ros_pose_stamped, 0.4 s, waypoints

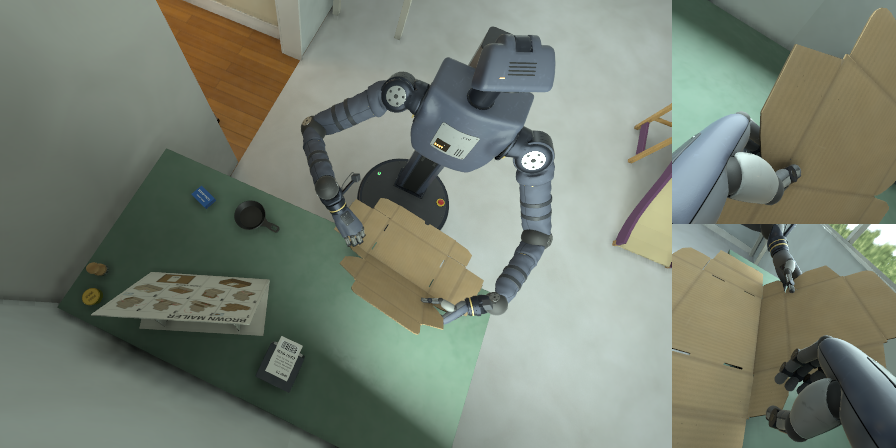R 489 -156 888, 7 17 -98, 41 89 19, 26, tips 15 27 124, 21 67 126, 4 67 125, -13 68 121, -28 70 109. L 591 156 871, -9 -95 -30, -97 3 22, 0, tips 22 -43 122, 21 -55 127, 4 -49 124, -12 -47 119, -27 -48 108. Base. Camera 800 -135 1981, -27 -8 -96, -45 89 5
right_pose: {position: {x: 0.4893, y: -0.1564, z: 0.8883}, orientation: {x: 0.210, y: 0.973, z: 0.093, w: 0.018}}
right_gripper: {position: 0.0256}
right_thumb: {thumb_x: 0.0153, thumb_y: 0.0266, thumb_z: 0.1244}
right_index: {index_x: 0.0213, index_y: 0.0673, index_z: 0.1256}
right_middle: {middle_x: 0.0044, middle_y: 0.0671, middle_z: 0.1253}
right_ring: {ring_x: -0.0126, ring_y: 0.0681, ring_z: 0.1215}
right_little: {little_x: -0.0277, little_y: 0.0701, little_z: 0.1094}
left_pose: {position: {x: 0.5912, y: 0.1564, z: 0.8714}, orientation: {x: 0.607, y: -0.529, z: 0.344, w: 0.482}}
left_gripper: {position: 0.0000}
left_thumb: {thumb_x: 0.0224, thumb_y: -0.0433, thumb_z: 0.1224}
left_index: {index_x: 0.0214, index_y: -0.0546, index_z: 0.1266}
left_middle: {middle_x: 0.0042, middle_y: -0.0491, middle_z: 0.1243}
left_ring: {ring_x: -0.0121, ring_y: -0.0471, ring_z: 0.1191}
left_little: {little_x: -0.0269, little_y: -0.0485, little_z: 0.1084}
base: {forward: 0.0000, left: 0.0000, turn_left: 0.000}

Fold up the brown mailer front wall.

right_pose: {position: {x: 0.5018, y: -0.1176, z: 0.8717}, orientation: {x: 0.215, y: 0.975, z: 0.052, w: 0.011}}
right_gripper: {position: 0.0260}
right_thumb: {thumb_x: 0.0153, thumb_y: 0.0262, thumb_z: 0.1247}
right_index: {index_x: 0.0213, index_y: 0.0672, index_z: 0.1256}
right_ring: {ring_x: -0.0126, ring_y: 0.0684, ring_z: 0.1215}
right_little: {little_x: -0.0276, little_y: 0.0694, little_z: 0.1095}
left_pose: {position: {x: 0.6130, y: 0.1582, z: 0.8744}, orientation: {x: 0.645, y: -0.456, z: 0.270, w: 0.550}}
left_thumb: {thumb_x: 0.0224, thumb_y: -0.0753, thumb_z: 0.1034}
left_index: {index_x: 0.0188, index_y: -0.0286, index_z: 0.1142}
left_middle: {middle_x: 0.0050, middle_y: -0.0415, middle_z: 0.1200}
left_ring: {ring_x: -0.0120, ring_y: -0.0476, ring_z: 0.1194}
left_little: {little_x: -0.0269, little_y: -0.0484, little_z: 0.1084}
